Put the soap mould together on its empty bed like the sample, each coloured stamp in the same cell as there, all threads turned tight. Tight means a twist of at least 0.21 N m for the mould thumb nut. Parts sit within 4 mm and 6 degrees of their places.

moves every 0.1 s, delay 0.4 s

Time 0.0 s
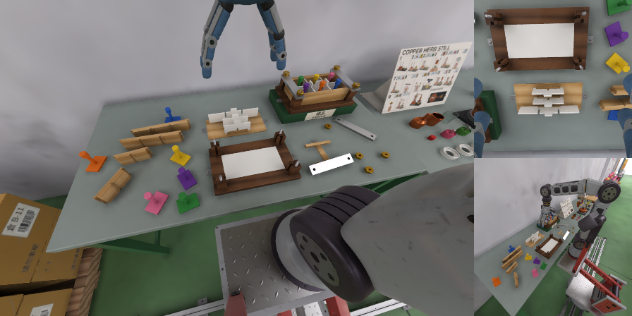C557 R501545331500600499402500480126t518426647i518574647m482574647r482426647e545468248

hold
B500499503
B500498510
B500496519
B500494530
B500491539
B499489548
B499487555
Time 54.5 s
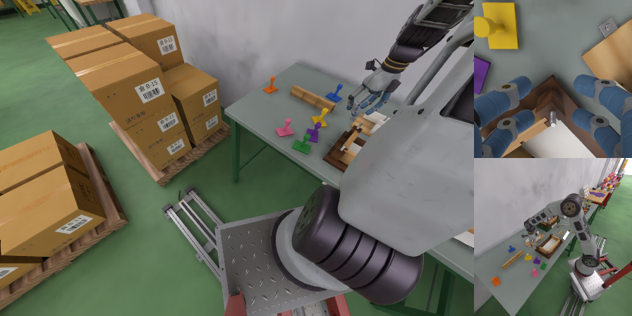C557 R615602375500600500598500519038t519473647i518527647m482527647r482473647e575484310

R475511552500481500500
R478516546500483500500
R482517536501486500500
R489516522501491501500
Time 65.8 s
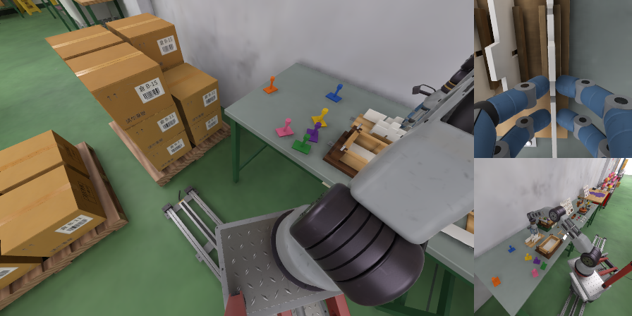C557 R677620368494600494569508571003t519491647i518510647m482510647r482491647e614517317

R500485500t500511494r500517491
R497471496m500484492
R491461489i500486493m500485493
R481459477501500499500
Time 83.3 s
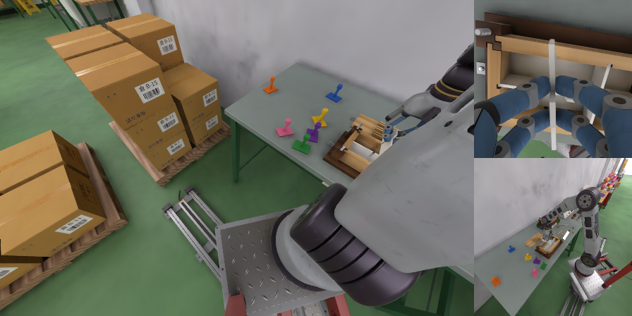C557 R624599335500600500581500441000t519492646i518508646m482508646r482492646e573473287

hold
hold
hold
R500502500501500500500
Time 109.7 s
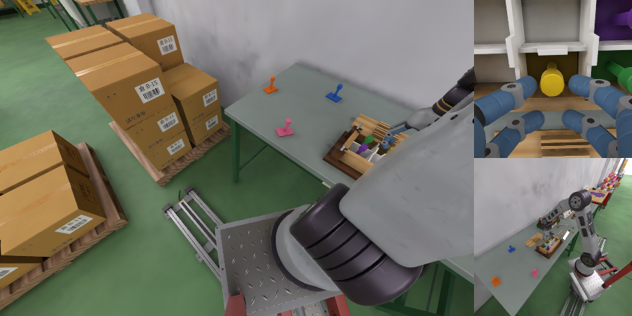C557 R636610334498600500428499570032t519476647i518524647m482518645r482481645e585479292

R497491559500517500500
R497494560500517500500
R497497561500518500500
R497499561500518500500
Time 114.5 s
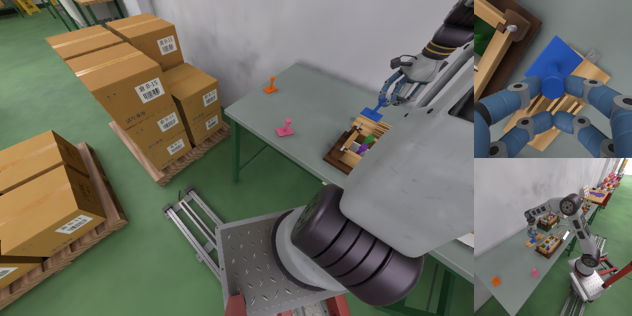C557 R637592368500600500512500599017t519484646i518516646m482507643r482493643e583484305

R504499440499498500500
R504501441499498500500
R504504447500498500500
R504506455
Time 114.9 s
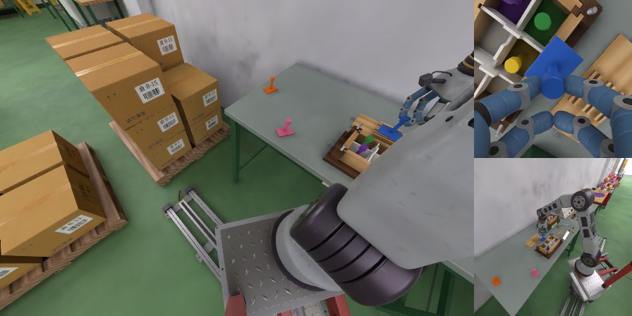C557 R639589338499600500508501600017t519484646i518516646m482507643r482493643e577475286

R503508469499499500500
R501508483
R500506494
R500502498
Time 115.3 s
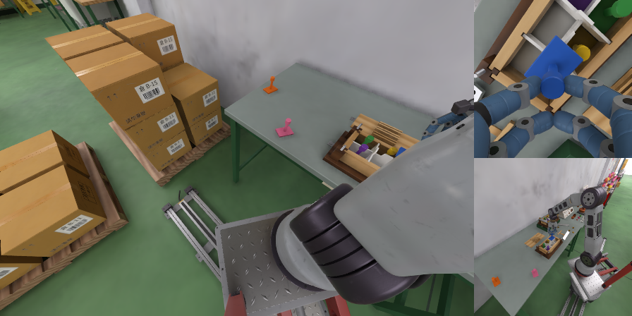C557 R640590316499600500506500600017t519484646i518516646m482507643r482493643e575472278

hold
hold
R500502500
R500504500501500500500
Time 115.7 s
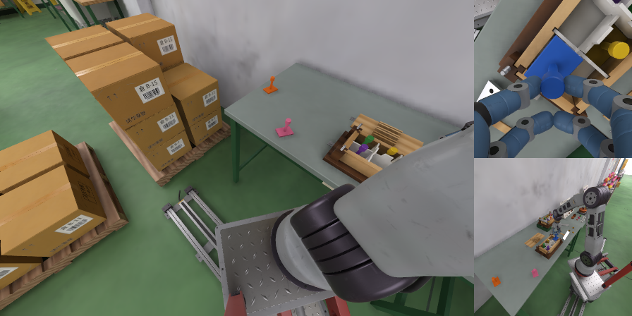C557 R641593307499600499505501600017t519484646i518516646m482507643r482493643e575471275

R500505500
R500504500
R500505500
R500507500
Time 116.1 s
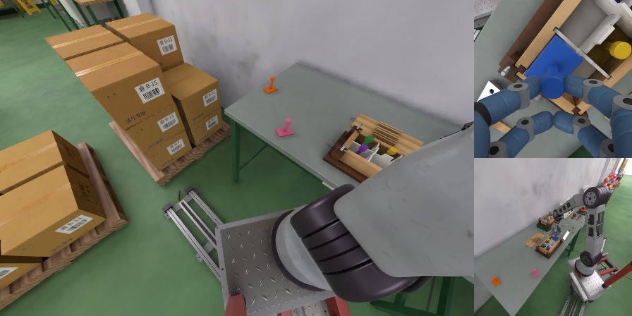C557 R641594307499600500505501600017t519484646i518516646m482507643r482493643e576472275

R500514500
R500520500
R501522500
R501520500
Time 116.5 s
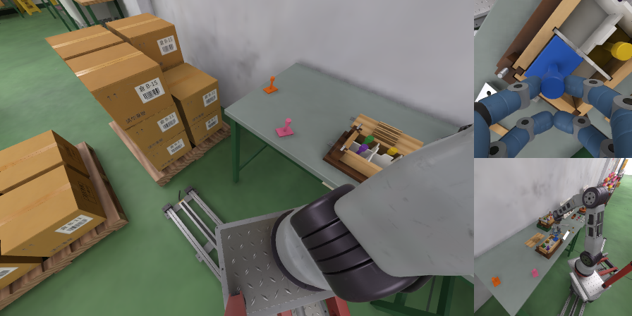C557 R641596307499600500505500600017t519484646i518516646m482507643r482493643e576472275

R500517500
R500515500
R500512500
R500508500
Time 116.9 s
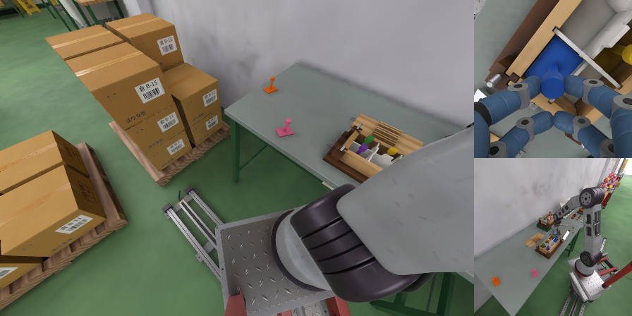C557 R641604307499600500505500600017t519484646i518516646m482507643r482493643e581474278

R500504500
hold
hold
Rt500505499i500493498m500499500r500501500
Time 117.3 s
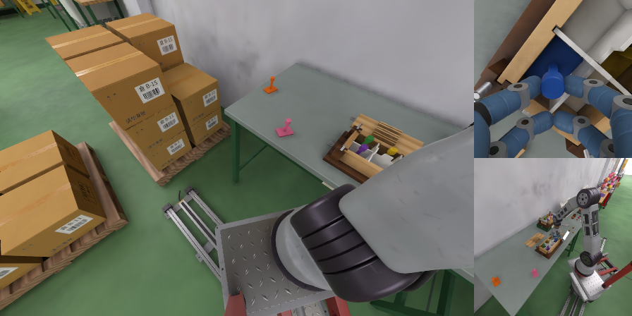C557 R641611307499600500505500600017t519484646i518516646m482507643r482493643e586476280

R500501500t500501500i500499500m500499500r500501500
Rt500499500i500501500m500501500r500499500
hold
Rt500499500i500501500m500502500r500498500
Rt500499500i500501500
R500499500t500495500i500505500m500506501r500494501
R500497500t500491500i500509500m500513502r500487502
R500492500t500489500i500511500m500517503r500483503
R500488501m500516502r500484502
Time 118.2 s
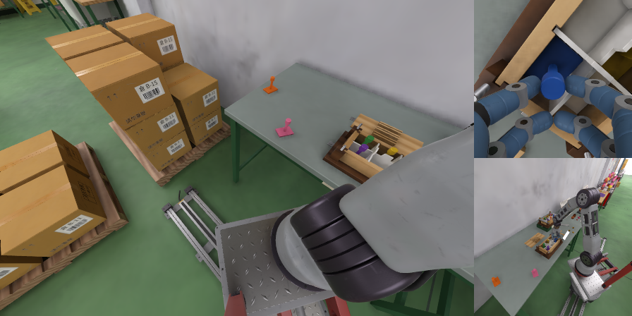C557 R641611307499600500505500600021t519482647i518519647m482509643r482491643e586477280

R498485505500501500500
R493484511500502500500m500506501r500494501
R484486523500504500500
R476489535500507500500
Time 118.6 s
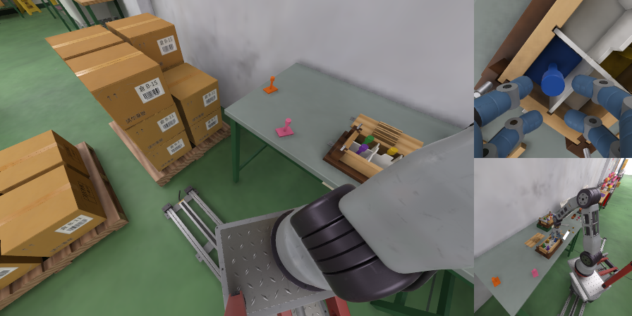C557 R641608307499600500505500600041t519471647i518528647m482524646r482476646e584476279

R471492544500509500500m500501500r500499500
R468494548500509500500
R467496549500509501500
R467496549501510501500
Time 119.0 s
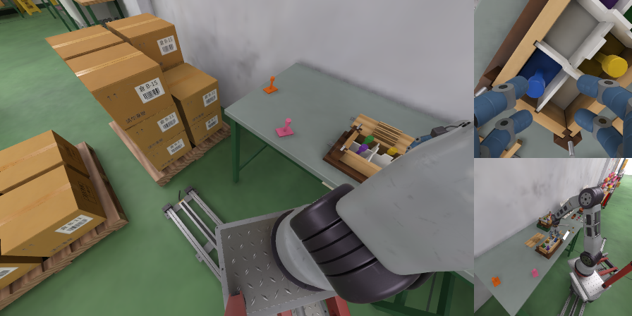C557 R636603314499600500510500600044t519470647i518530647m482529647r482471647e579474279

R467497549501510500500
R467498549501509500500
R467499550501509501500
R467499549500510501500
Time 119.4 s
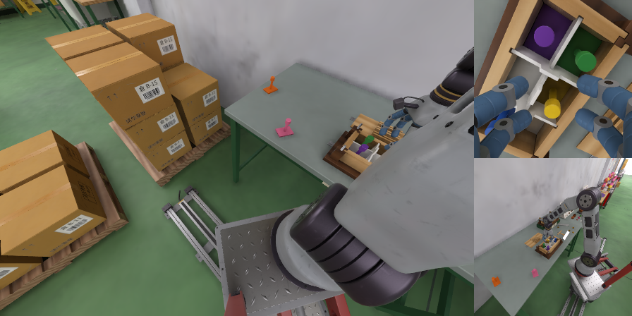C557 R621600338499600499525501597044t519470647i518530647m482530647r482470647e572473288

R467500549500510500500
R467500549501509500500
R467501549501509500500
R467501549500510501500
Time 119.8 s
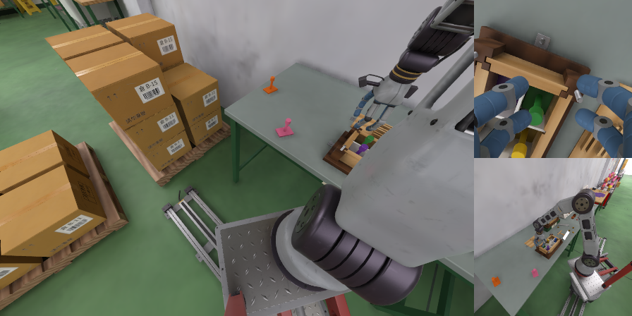C557 R608599356499600499537501593044t519470647i518530647m482530647r482470647e569475295

R468501549501510501500
R468501549501509500500
R467502549501509500500
R467503549500510500500
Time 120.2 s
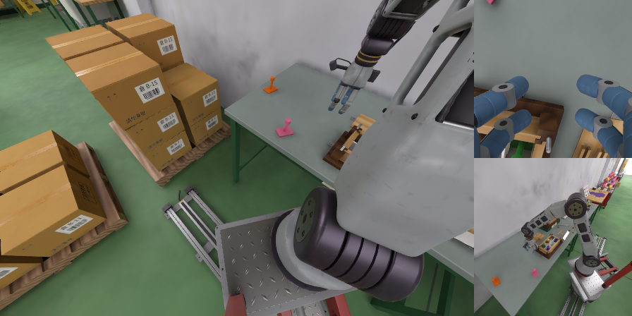C557 R592599381500600499552501585044t519470647i518530647m482530647r482470647e564481310

R467503549500510500500
R467504549501509500500
R468504549501509500500
R468505549501509501500
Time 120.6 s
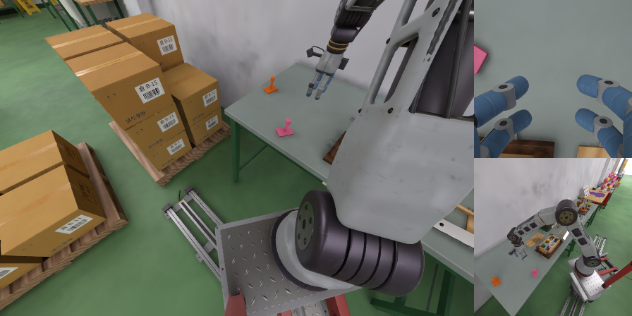C557 R580600399500600499562501578044t519470647i518530647m482530647r482470647e560486320

R467507549501509501500
R468508547500509500500
R471510542500508500500
R476511536501507500500
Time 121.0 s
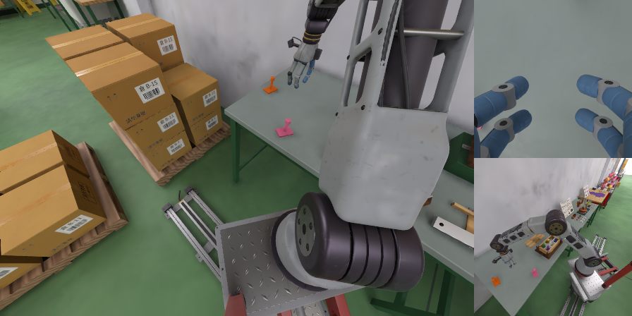C557 R563602424500600499574501567044t519470647i518530647m482530647r482470647e553501338

R484511524501505500500
R492510513
R497505505501501500500
hold
